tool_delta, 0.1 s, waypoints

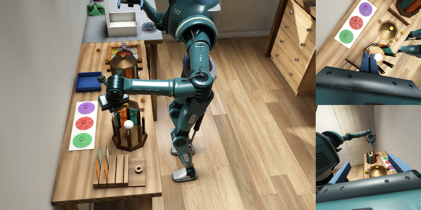R -147 645 1457, 3 7 -100, -100 -8 -3, 110. L -188 813 835, -20 91 37, 88 0 47, 2. Base. Camera 1033, 0 69 73, 100 0 0

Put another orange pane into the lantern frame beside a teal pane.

L487501526502502498502 B501499500
